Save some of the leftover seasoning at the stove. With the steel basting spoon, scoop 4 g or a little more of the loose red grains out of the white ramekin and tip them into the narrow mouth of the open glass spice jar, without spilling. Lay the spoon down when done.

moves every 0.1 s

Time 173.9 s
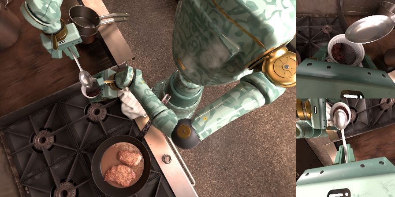C575 R432658335503600493408500460010e459604405 L439691312416553495494500600087e530641261

R502503500504500501500
R503507498508500503500e503493485
R504506494511500505500
R505504492514500507500
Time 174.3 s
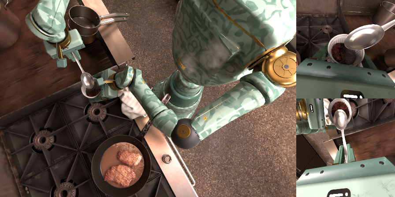C575 R433660334499600503408500460010e460602399 L438691312416553495494500600087e530641261

R506506490515500507500
R505508489514500507500
R505510490513499506500
R505511492511499505500
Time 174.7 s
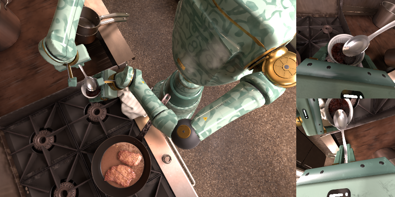C575 R435665329488596527409500460010e464601384 L439691311416553495494500600087e530641261

R504510494507500503500
R503507496
R503505496
R503503495498500499500
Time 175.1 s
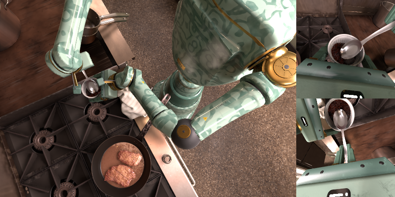C575 R436668326487594530408500460010e466603378 L439691312416553495494500600087e530641261

R503503494496500499500
R503503494496500499500 L501498500
R504502495496500498500
R503502496496500498500
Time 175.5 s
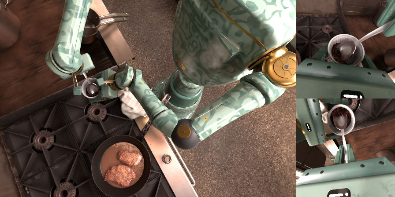C575 R437669324489596525408500460010e465605379 L439691311416553495494500600087e530641261

R502502498496500498500
R501503501495500498500 L501499500499500500500
R499505505491500496500 L501499500495500498500e496494504
R497507509487500494500 L501499501491500497500
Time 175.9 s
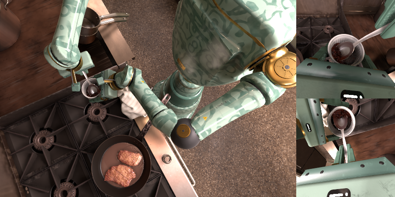C575 R437671325494599514408500460010e463606384 L439690311416554492494505600087e529640261

R495509512484500493500 L500499501489500496500
R495511512483500492500 L501500501487500494500
R496511510483500492500 L501499500486500494500e490487513
R497511508483500493500 L502499499486500494500
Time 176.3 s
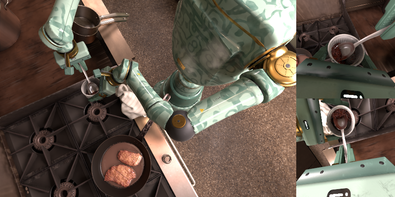C575 R435675329504600493408500460010e458613401 L439691311420558483495521598087e525636266

R498512508483500493500 L502499499485500493500
R498512508483500492500 L501499499485500493500
R498513507483500492500 L501500500486500494500
R498514506483500493500 L501499499487500495500
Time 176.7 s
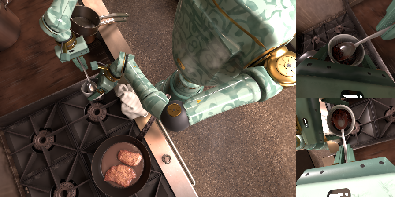C575 R434682332516592465409500459010e457623415 L439691311427560469498545589087e522633273

R499515504483500493500 L501499499489500495500
R499515503483500492500 L501499500491500496500
R499515503483500492500 L501499500494500498500
R499513503483501493500e507522516 L501499499497500499500
